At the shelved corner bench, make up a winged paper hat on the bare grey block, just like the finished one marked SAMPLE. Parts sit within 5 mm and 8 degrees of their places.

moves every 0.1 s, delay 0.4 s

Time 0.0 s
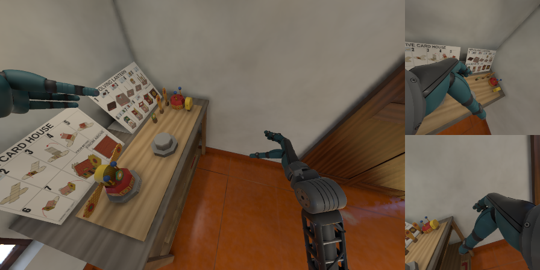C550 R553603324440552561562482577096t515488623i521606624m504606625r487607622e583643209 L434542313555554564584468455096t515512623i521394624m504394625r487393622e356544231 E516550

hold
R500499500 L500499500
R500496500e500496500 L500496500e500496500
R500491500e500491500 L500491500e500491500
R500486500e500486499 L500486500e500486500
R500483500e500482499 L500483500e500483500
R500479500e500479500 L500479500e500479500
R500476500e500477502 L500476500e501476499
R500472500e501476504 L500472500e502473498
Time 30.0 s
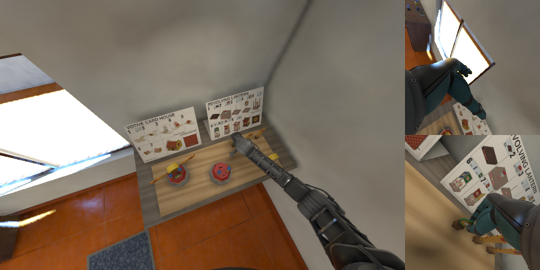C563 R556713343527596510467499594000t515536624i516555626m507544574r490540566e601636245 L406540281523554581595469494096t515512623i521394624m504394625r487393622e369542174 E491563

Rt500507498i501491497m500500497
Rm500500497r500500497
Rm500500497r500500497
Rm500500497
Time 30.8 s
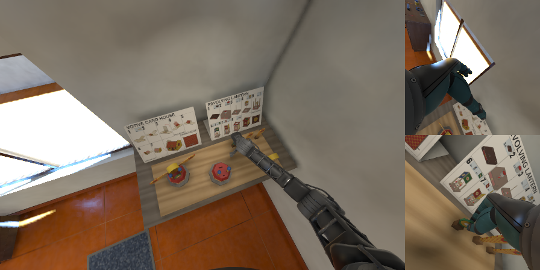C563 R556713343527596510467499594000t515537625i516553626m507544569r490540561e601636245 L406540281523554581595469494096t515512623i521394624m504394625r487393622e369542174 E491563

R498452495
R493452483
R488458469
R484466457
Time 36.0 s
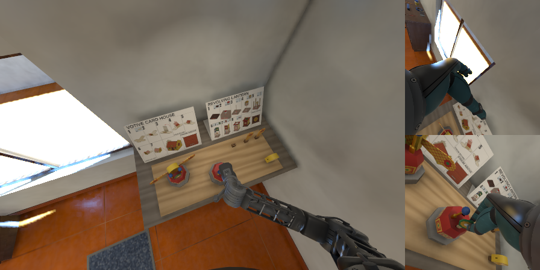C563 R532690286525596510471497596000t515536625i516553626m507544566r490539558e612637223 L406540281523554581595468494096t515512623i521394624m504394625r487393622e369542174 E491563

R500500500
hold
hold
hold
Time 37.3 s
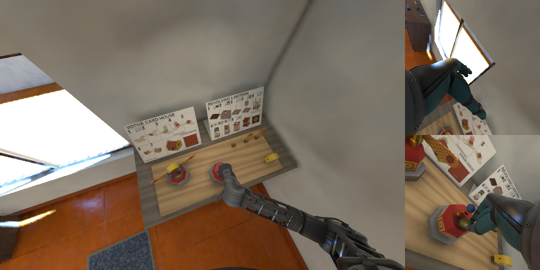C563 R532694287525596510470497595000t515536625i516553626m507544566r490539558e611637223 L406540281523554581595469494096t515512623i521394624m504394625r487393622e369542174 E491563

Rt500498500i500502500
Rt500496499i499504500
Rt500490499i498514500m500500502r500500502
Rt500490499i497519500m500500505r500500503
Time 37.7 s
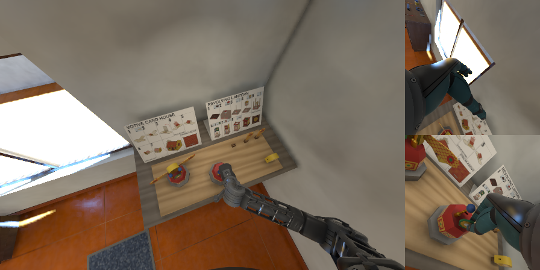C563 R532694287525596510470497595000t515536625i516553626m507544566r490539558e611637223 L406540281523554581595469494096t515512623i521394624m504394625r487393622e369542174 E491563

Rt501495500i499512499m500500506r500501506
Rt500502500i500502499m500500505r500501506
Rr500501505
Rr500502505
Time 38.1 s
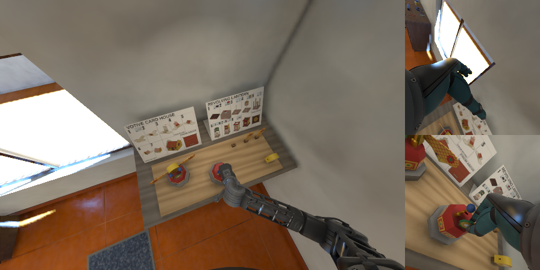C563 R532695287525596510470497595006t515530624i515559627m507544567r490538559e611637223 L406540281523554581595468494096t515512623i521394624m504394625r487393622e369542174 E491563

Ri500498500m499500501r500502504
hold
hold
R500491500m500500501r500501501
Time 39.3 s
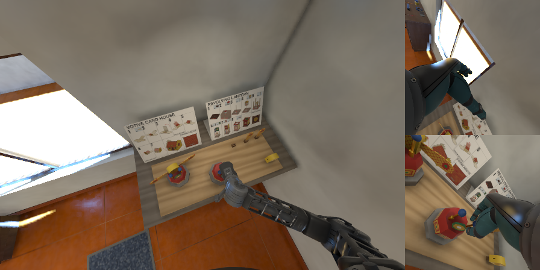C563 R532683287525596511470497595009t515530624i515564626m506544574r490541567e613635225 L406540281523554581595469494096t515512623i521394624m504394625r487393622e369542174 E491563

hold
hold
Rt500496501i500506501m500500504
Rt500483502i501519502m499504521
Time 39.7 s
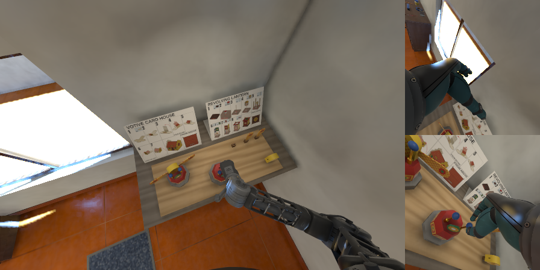C563 R532679287525596510470497595009t515530624i515564626m506544574r490540566e613635225 L406540281523554581595468494096t515512623i521394624m504394625r487393622e369542174 E491563

Rt500469501i503532501m498526543
Rt500465498i506532498m499551545
Rt500473496i506524496m499553528
Ri506511497m502539508
Rm502519500
hold
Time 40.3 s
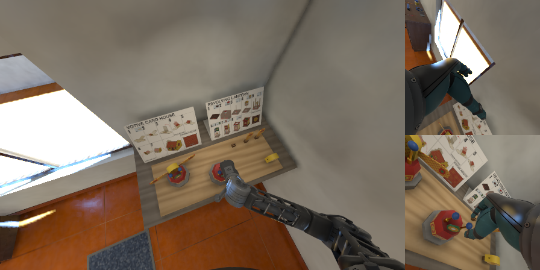C563 R532679287525596510470497595049t515508626i517589628m505555608r490540566e613635225 L406540281523554581595469494096t515512623i521394624m504394625r487393622e369542174 E491563

hold
hold
R512500504t500513502i500494500m500492500
R526501509500500498500t500519502i500489500m500488500
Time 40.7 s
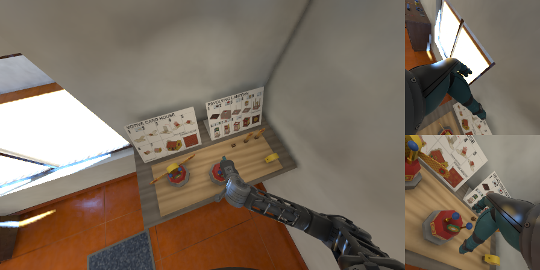C563 R532679287525596510470497595096t515488623i524603625m506605625r490540566e613635225 L406540281523554581595469494096t515512623i521394624m504394625r487393622e369542174 E491563

R541501514500499497500i500489500m500488500
R548500517501499496500t500513500i500490499m500488500
R553500519501499495500t500511500i500488500m500488500
R554501519501499495500t500506500i500488500m500488500e534458504
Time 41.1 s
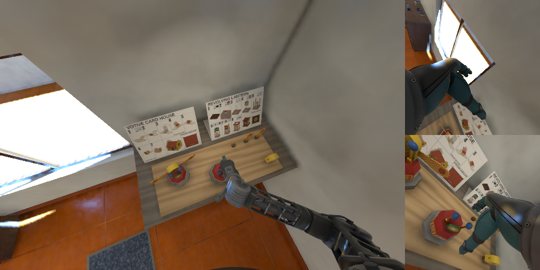C563 R535679288525596510470497595092t515494624i524600626m506602625r490540566e617632225 L406540281523554581595469494096t515512623i521394624m504394625r487393622e369542174 E491563

R555501519501499495500t500505500i500494500m500495500
R555502519501499495500t500502500i500497500m500495500
R554507518500499496500t500503500m500499500
R553510518500499497500t500501500m500497500
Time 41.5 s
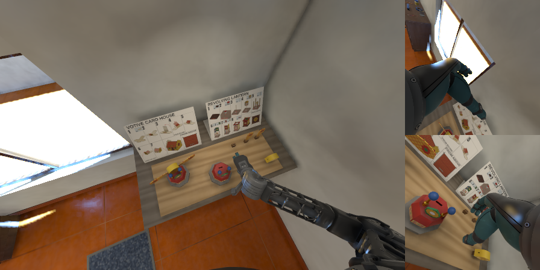C563 R555680295531594512469499595059t515512624i524584625m506586625r490540566e631617226 L406540281523554581595468494096t515512623i521394624m504394625r487393622e369542174 E491563

R552515518501500497500t500503500i500497500
R550519518501500498500t500499500i500499500m500499500
R548525516
R545526515500500499500i500501500
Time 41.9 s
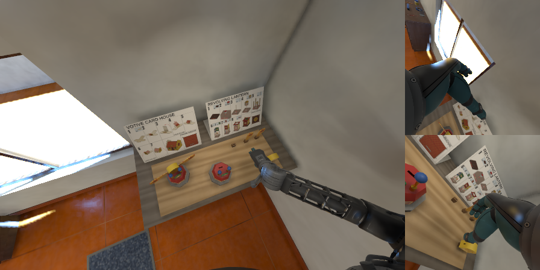C563 R578681303537592513467500594050t515515624i524580625m506581625r490540566e640600227 L406540281523554581595468494096t515512623i521394624m504394625r487393622e369542174 E491563

R533521511
R520514507
R511509504
R506506502
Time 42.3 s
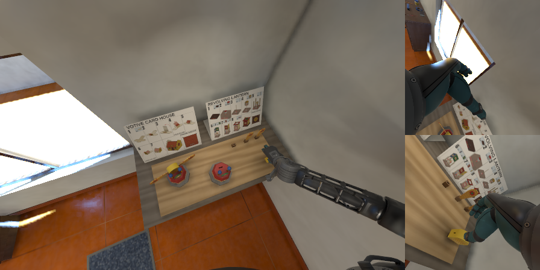C563 R599690310539591514467500594049t515515624i524578625m506579625r490540566e642595227 L406540281523554581595468494096t515512623i521394624m504394625r487393622e369542174 E491563

R503502501
hold
hold
hold
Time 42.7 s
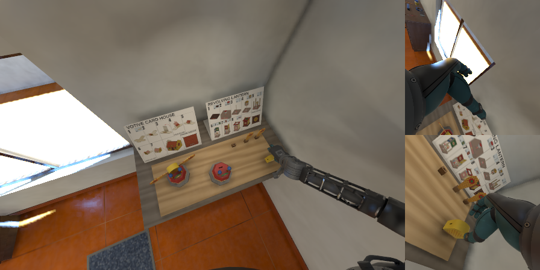C563 R607696313539591513467500594050t515514624i524579625m506579625r490540566e642597226 L406540281523554581595468494096t515512623i521394624m504394625r487393622e369542174 E491563

hold
R503508501
R507516503
R510523503
R512526504
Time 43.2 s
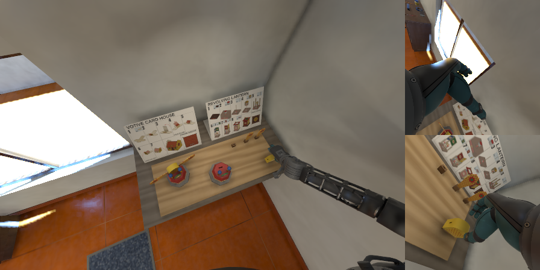C563 R608696313540591514467500594050t515514624i524579625m506579625r490540566e642597226 L406540281523554581595469494096t515512623i521394624m504394625r487393622e369542174 E491563

R510523503501499500500
R507516502
R504508501
hold
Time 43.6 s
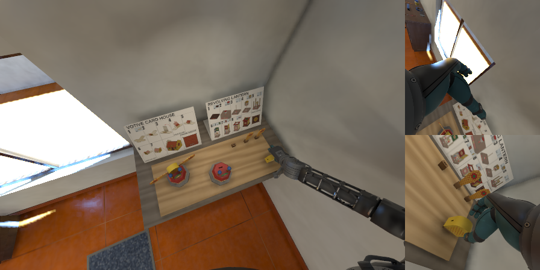C563 R611703314540591513467500594050t515514624i524579625m506579625r490540566e639603226 L406540281523554581595469494096t515512623i521394624m504394625r487393622e369542174 E491563

hold
hold
Rt500505500i500495500m500495500
hold
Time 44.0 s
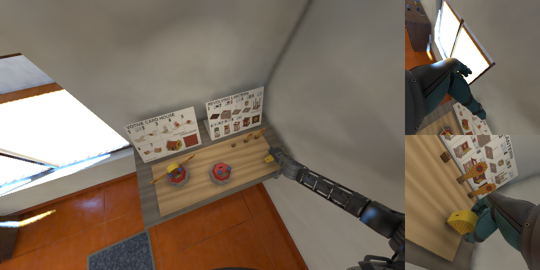C563 R614709315539591515466499594050t515514624i524579625m506579625r490540566e638606225 L406540281523554581595469494096t515512623i521394624m504394625r487393622e369542174 E491563

Rt500505500i500495500m500495500
Rt500504500i500495500m500495500
Rt500504500i500495500m500495500
Rt500504500i500495500m500495500
Rt500504500i500495500m500495500
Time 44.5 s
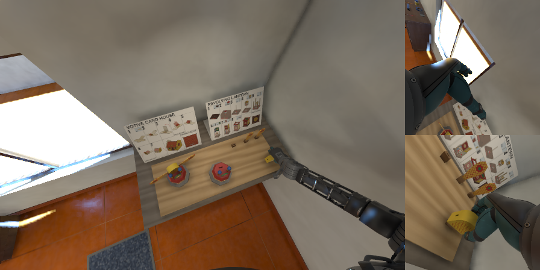C563 R614709315539591515466499594041t515519624i524574625m506575625r490540566e638606225 L406540281523554581595469494096t515512623i521394624m504394625r487393622e369542174 E491563

Rt500505500i500495500m500495500
Rt500505500i500501500m500495500
Rt500503499i500498499m500499499
Rt501508498i499496499m500498498r500501498
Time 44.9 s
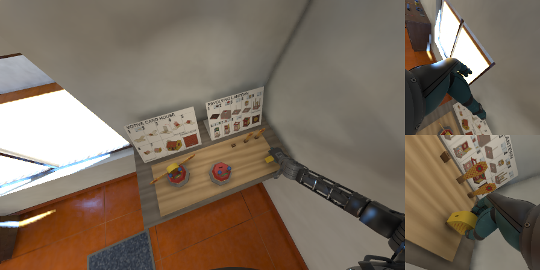C563 R614709315539591515466499594031t515523625i524569625m506569625r490540566e638606225 L406540281523554581595468494096t515512623i521394624m504394625r487393622e369542174 E491563

Rt501511497i499493499m500495498r500500497
hold
Rt501511498m500494499r500500497
Ri499493498m500494498r500500497
hold
Rr500500497
R500495500
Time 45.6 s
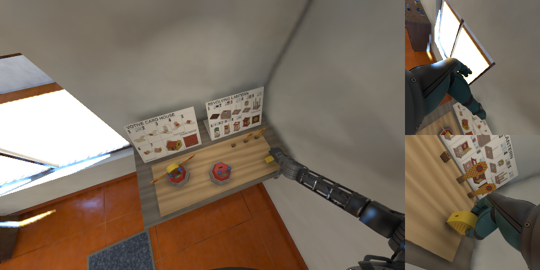C563 R613709315539591515466499594027t515525624i524568626m506567625r490540563e638606225 L406540281523554581595469494096t515512623i521394624m504394625r487393622e369542174 E491563

R500486500
R500473501r500501498
R499463501
R489461499
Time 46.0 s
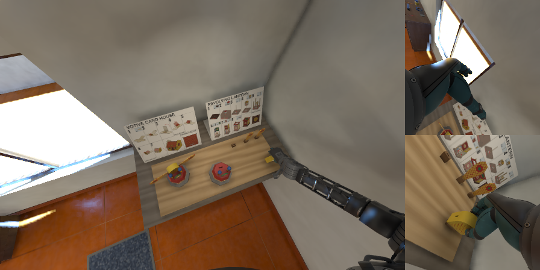C563 R613709315539591515466499594027t515525624i523567625m507567625r490540559e638606225 L406540281523554581595469494096t515512623i521394624m504394625r487393622e369542174 E491563

R472466497i500494499r500501499
R456475496e499499506
R449482496
R447486496r500501499
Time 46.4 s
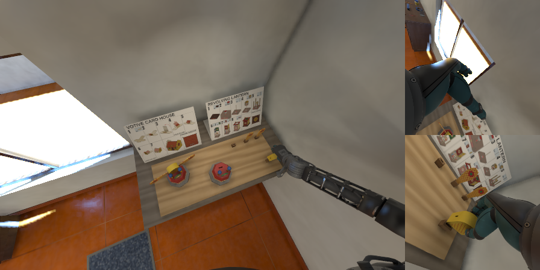C563 R612695315540591515466499594027t515525624i523567625m507567625r490541557e642595227 L406540281523554581595468494096t515512623i521394624m504394625r487393622e369542174 E491563

R447488495499500501500
R447487495
R447487495
R446487495
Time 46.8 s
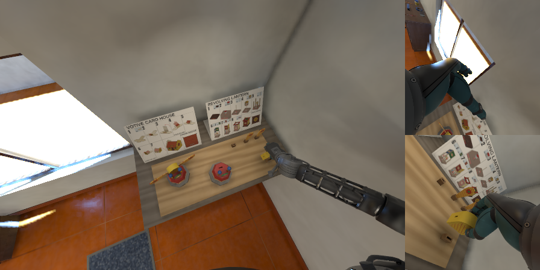C563 R592686313539591515466499594027t515525624i524567626m507567625r490542556e641599228 L406540281523554581595469494096t515512623i521394624m504394625r487393622e369542174 E491563

R447487496
R447488495
R447490492e466534513
R447493488e464531513
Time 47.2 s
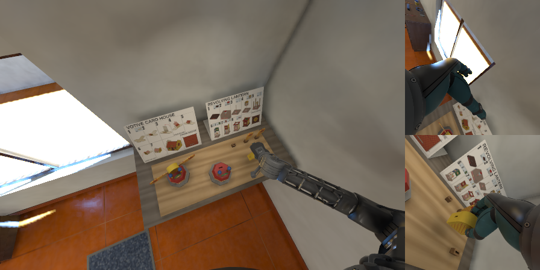C563 R570681311539591514466500594027t515525624i524567626m507567625r490543556e632614230 L406540281523554581595469494096t515512623i521394624m504394625r487393622e369542174 E491563

R448496485
R450500481
R452505477
R463510480
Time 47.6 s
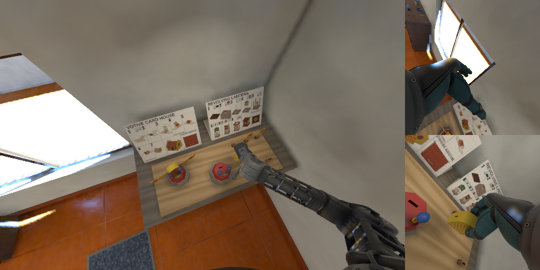C563 R548676308539591514466500594027t515525624i524567626m507567625r490543556e619628235 L406540281523554581595469494096t515512623i521394624m504394625r487393622e369542174 E491563

R480516487
R494515494
R500509498
hold
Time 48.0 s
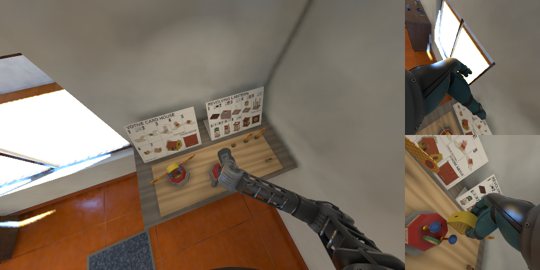C563 R529678299539591514466500594027t515525624i524567626m507567625r490543556e603639235 L406540281523554581595469494096t515512623i521394624m504394625r487393622e369542174 E491563

hold
R500500500
Rr500499501
hold
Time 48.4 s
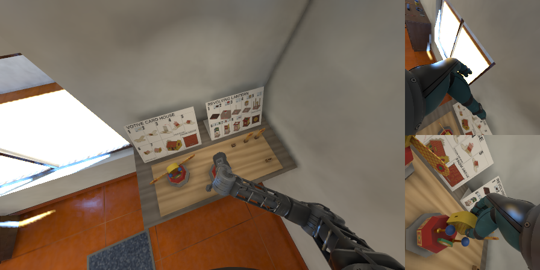C563 R527682298539591514466500594027t515525624i524567626m507567625r490543556e602640234 L406540281523554581595469494096t515512623i521394624m504394625r487393622e369542174 E491563

hold
Rr500499500
hold
Rr500499500
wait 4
R500501499498500500500
R500503499497499500500
R500503500497499500500
R500502500497499500500
R500502499
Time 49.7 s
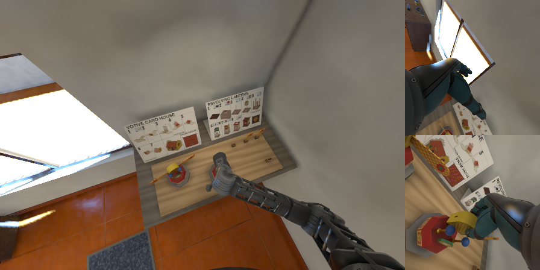C563 R527682298539591513466500594027t515525624i524567626m507567625r490541557e602640234 L406540281523554581595468494096t515512623i521394624m504394625r487393622e369542174 E491563

R500501499499500500500
R500501500
hold
hold
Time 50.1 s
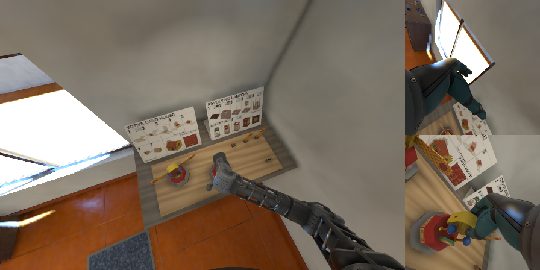C563 R527683297538592510465504594027t515525624i524567626m507567625r490541557e602640235 L406540281523554581595469494096t515512623i521394624m504394625r487393622e369542174 E491563

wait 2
R500501500
R500503501
R501504501
R501503501
R500504500
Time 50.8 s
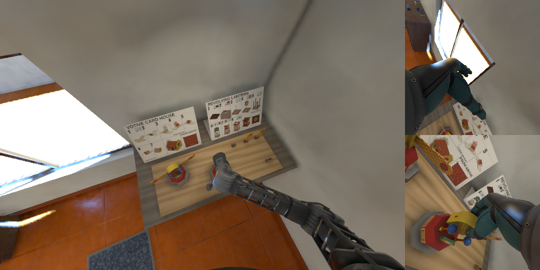C563 R527683297539592510465504594027t515525624i524567626m507567625r490541557e602640235 L406540281523554581595469494096t515512623i521394624m504394625r487393622e369542174 E491563

R500504500
R500503500
R500501500e501499503
hold
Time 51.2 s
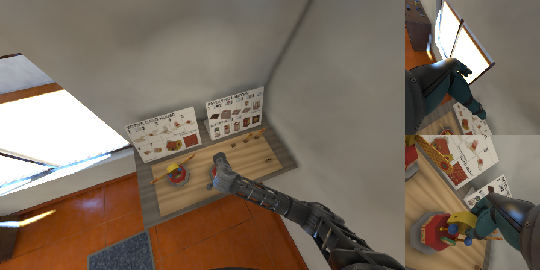C563 R527685298539592510465505594027t515525624i524567626m507567625r490541557e602640234 L406540281523554581595468494096t515512623i521394624m504394625r487393622e369542174 E491563

hold
hold
R500504500500501499500
R500509500501502499500
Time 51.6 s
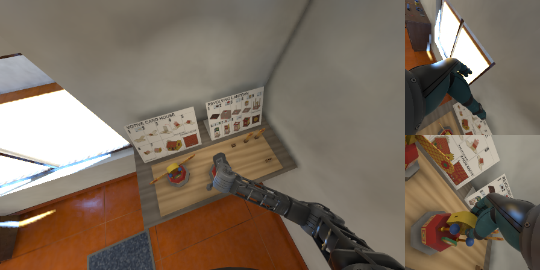C563 R527686298539592510465505594027t515525624i524567626m507567625r490541557e602640235 L406540281523554581595468494096t515512623i521394624m504394625r487393622e369542174 E491563

R500511499
R500510499
R500506500
hold
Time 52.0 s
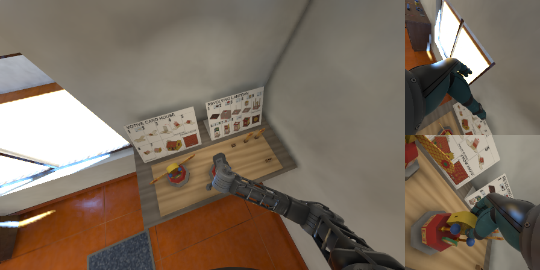C563 R527687298540591510466504594027t515525624i524567626m507567625r490541557e601640235 L406540281523554581595469494096t515512623i521394624m504394625r487393622e369542174 E491563

hold
hold
hold
Rt501506499i500497499m500497499r500499500
